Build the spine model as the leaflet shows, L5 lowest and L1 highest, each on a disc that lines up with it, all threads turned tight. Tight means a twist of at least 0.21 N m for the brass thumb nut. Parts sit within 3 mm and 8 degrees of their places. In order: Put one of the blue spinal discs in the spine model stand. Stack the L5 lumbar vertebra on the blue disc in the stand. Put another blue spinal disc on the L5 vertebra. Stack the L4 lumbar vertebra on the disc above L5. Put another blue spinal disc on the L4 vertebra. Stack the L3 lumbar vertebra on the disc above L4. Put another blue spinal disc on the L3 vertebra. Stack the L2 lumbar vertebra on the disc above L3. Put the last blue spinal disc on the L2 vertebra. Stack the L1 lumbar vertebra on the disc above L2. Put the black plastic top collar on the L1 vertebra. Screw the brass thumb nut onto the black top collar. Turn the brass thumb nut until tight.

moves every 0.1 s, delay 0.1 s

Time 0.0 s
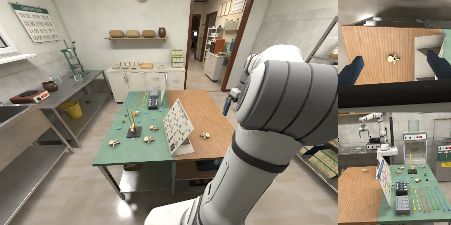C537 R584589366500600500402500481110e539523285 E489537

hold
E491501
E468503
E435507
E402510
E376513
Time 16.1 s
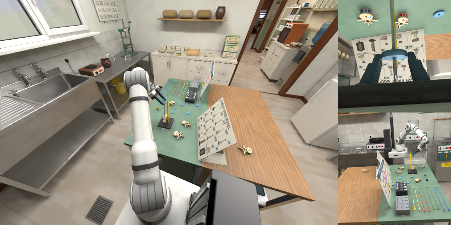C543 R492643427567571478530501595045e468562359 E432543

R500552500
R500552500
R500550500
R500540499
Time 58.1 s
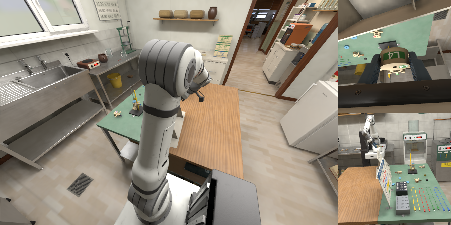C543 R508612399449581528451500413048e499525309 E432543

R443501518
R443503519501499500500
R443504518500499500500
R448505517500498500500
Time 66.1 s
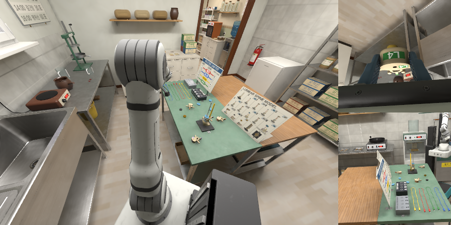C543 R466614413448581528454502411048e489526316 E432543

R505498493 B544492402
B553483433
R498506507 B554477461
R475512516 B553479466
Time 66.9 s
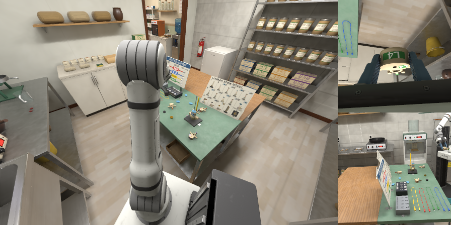C543 R462614415448581527455500411048e485526317 E432543

B537483467
B534481471
B528481473
B523482478
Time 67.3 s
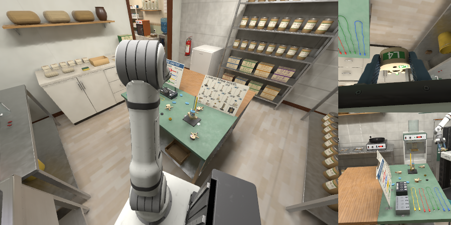C543 R462616414448581526455500411048e486527315 E432543

B520481485
B515480491
B509481496
R501498498 B505480502
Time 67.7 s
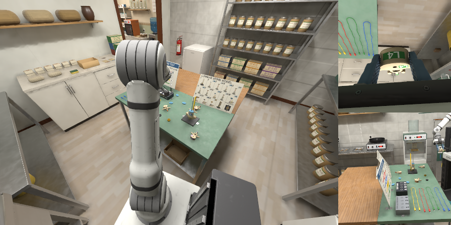C543 R462615414448581526455500411048e487527315 E432543

hold
B500480506
B504480503
B508480500
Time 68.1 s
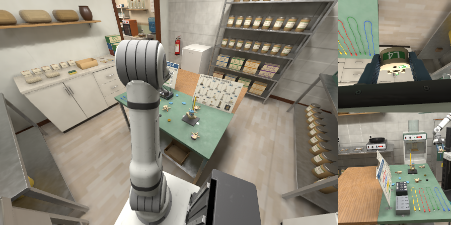C543 R462615414448581526455500411048e486526316 E432543

B512480501
B516481502
B521481501
B526482499
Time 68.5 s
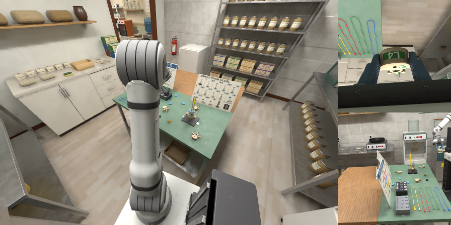C543 R462615414448581527455500411048e486526316 E432543

B530482497
B534482494
R500500500 B538483491
B542483489
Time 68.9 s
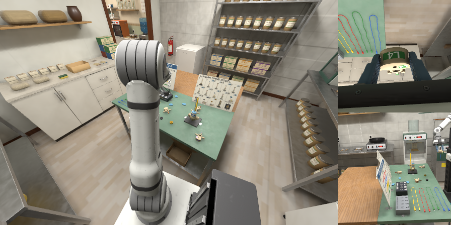C543 R462615414448581527455500411048e486526316 E432543

B545484486
B548484483
B550484481
B551484480
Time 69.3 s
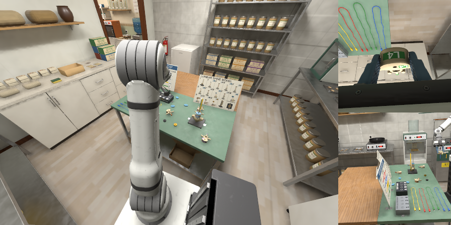C543 R462615414448581527455500411048e484526317 E432543

B553485479
B555485478
B556485476
B556485476
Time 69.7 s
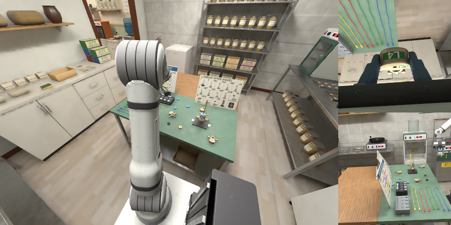C543 R462615414448581527455500411048e486526316 E432543

B556485476
B557485476
B557485476
R500500500 B556485477
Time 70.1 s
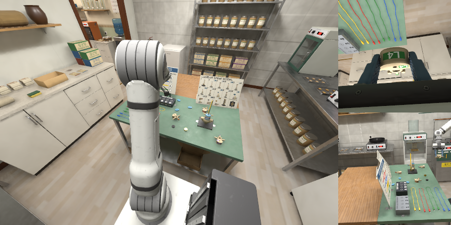C543 R462615414448581527455500411048e486526316 E432543

B554486479
B552485480
B550485480
B548486482
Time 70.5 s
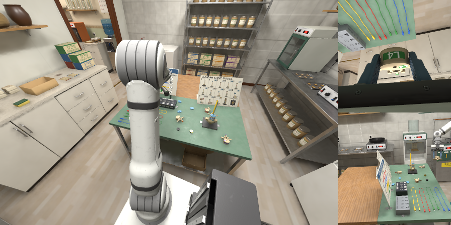C543 R462615414448581527455500411048e484526317 E432543

R500499499 B545486484
B542486487
B539486489
B535486492
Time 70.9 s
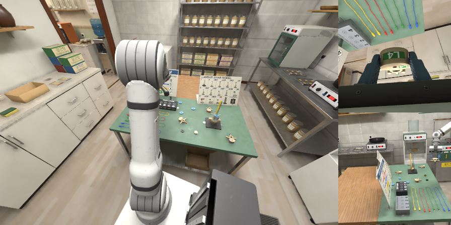C543 R462615414448581526455500411048e486526315 E432543

B531486494
B527486498
B524486501
B519486503
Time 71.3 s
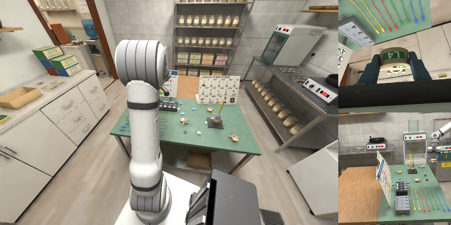C543 R462615414448581527455500411048e486526315 E432543

B515486507
B510486508
hold
hold
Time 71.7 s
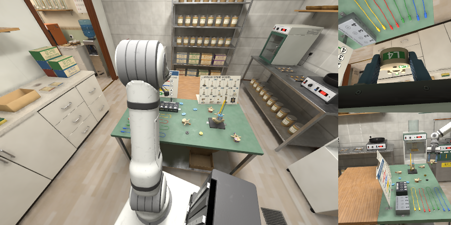C543 R462615414448581526455500411048e486526315 E432543

hold
hold
hold
hold
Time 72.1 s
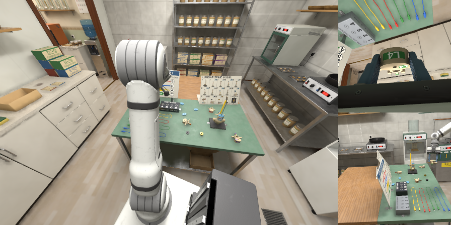C543 R462615414448581527455500411048e486526315 E432543

B500500500
B501500498
B504500492
B506500483
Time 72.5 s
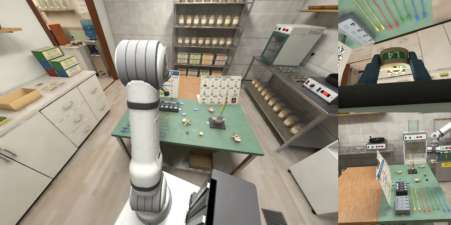C543 R462615414448581527455500411048e485526316 E432543

B507500471
R502500500 B509500461
B511499452
B512500444
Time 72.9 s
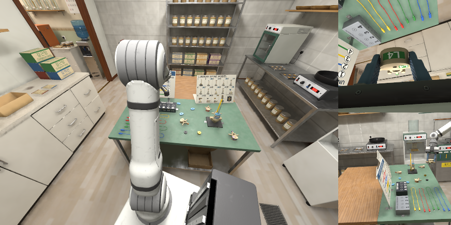C543 R462615414448581527455500411048e486526315 E432543

R500500500 B512500434
B514499426
B516498418
R499501503 B516499414
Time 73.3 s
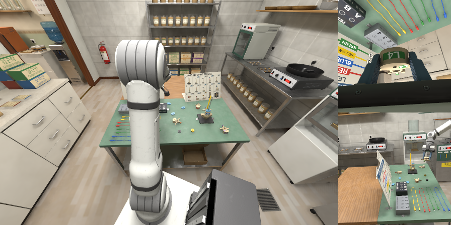C543 R462615414448581526455500411048e486526315 E432543

R501499499 B516500407
B519497402
B519497398
B517500397
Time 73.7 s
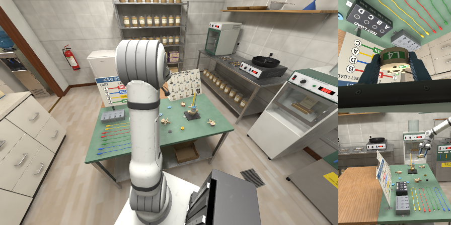C543 R463615413448581526455500411048e486526314 E432543

R503496495501501500500 B519497390
B522493394
B519498403
B517500401
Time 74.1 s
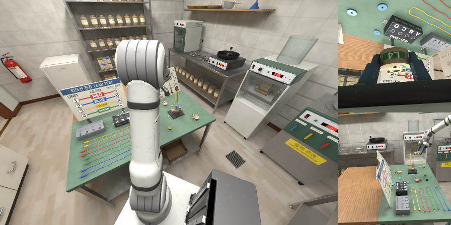C543 R463617413448582526454499411048e487527312 E432543

B520495403
B520494406
B516500413
B517496413
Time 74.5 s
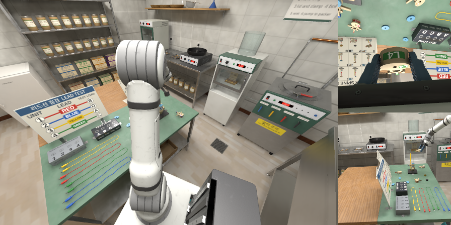C543 R463616413448582526454499411048e486527314 E432543

B518492422
R496506508 B514497433
B512498433
B513494442
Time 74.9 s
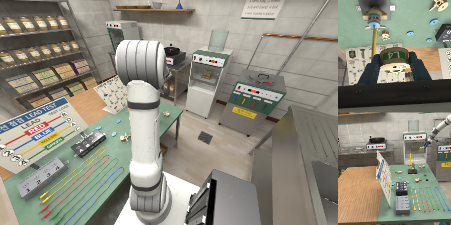C543 R462614414448581527454500411048e486526316 E432543

B510495449
R499501500 B507498455
B506496461
B504494468
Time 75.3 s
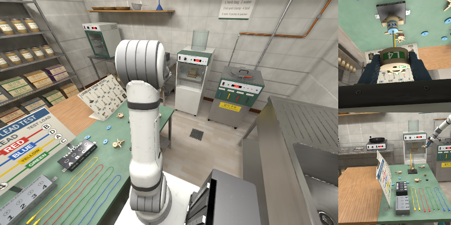C543 R462614414448581527454500411048e485526317 E432543

B502495475
B501495481
R499499499500499500500
hold
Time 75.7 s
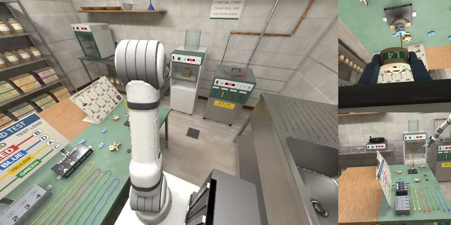C543 R462615414448581527454500411048e486526316 E432543

hold
hold
hold
hold
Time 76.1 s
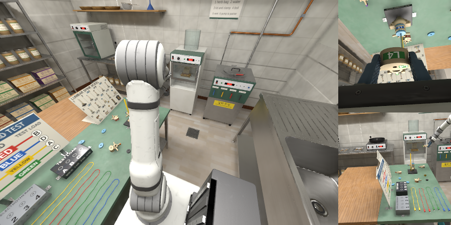C543 R462615414448581526455500411048e486526316 E432543

R500499499
hold
hold
R489500504500502500500 B500500500
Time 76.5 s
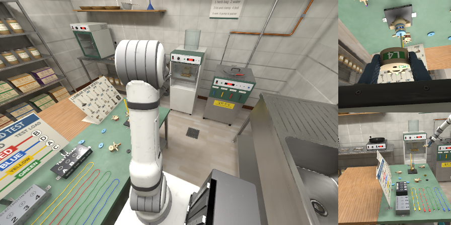C543 R462615414448581526455500411048e486526315 E432543

R477501509500504500500
R464502515500508500500
R454503519501510500500
R446504521501510501500
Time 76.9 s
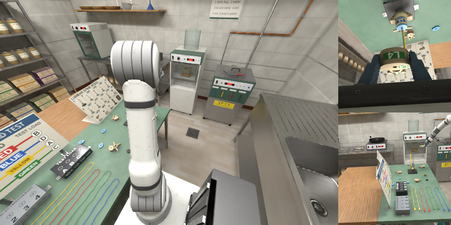C543 R451615418450581530448500415048e483527317 E432543

R443505522501510501500
R446506522500509500500
R453505519501507500500
R465505514501505501500
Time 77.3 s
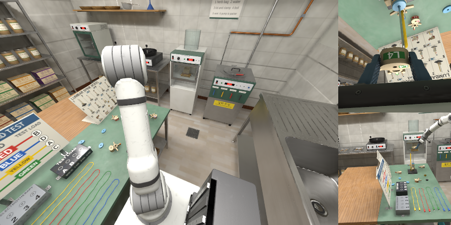C543 R428618427455582537437500423048e474530323 E432543

R477504509501504501500
R489502505
hold
hold
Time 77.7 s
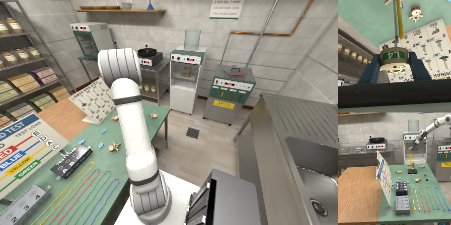C543 R419620431456581540433500426048e469533327 E432543

hold
hold
R499500499499493500500
R498501497499486500500
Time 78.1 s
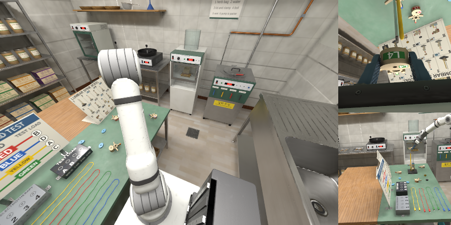C543 R419620431456581539434500425048e469533327 E432543

R498504497500482500500
R498506496500481500500
R498505497500484500500
R499505499500489501500
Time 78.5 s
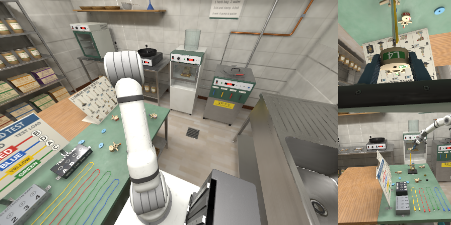C543 R418621429447581525458500409048e470536333 E432543

R499506499
R500508499500498500500
R500510499
R500512500
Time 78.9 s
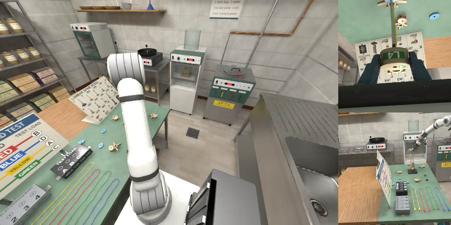C543 R418624429445581522462500407048e470537334 E432543

R500518500
R500525500
R500531500
R500535500
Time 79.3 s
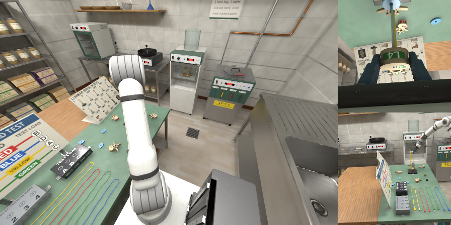C543 R418633429445581522462500407048e469540337 E432543

R500540499
R500545499
R500546500
R501543500
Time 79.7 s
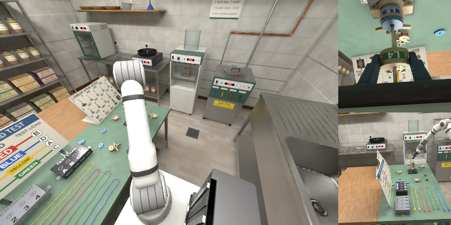C543 R418651429445581522462500407048e467545344 E432543

R501533499
R501522499
R500511500
R500506500
